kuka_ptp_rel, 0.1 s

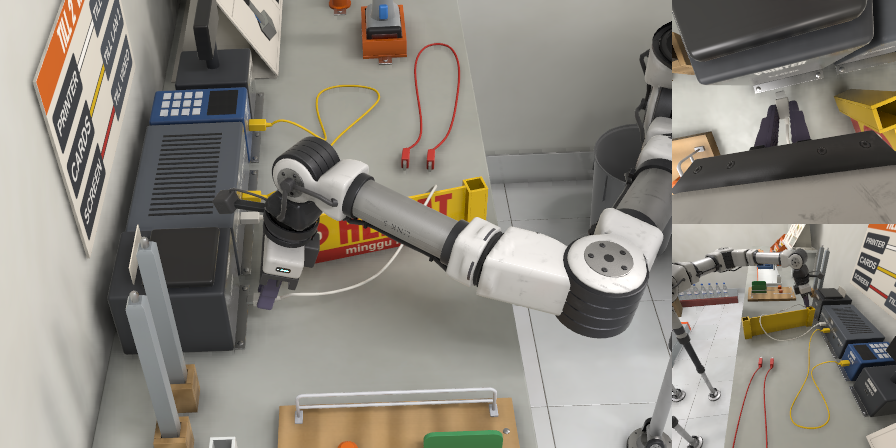R joints -73 91 83 98 98 82 147, 784 222 57, 30 4 -95, 14 -99 0, 16. Torso joints 536. Base. Camera 522 1118 1049, 13 -72 -69, -99 -13 -5

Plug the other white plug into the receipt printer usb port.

GRIP(6.7)
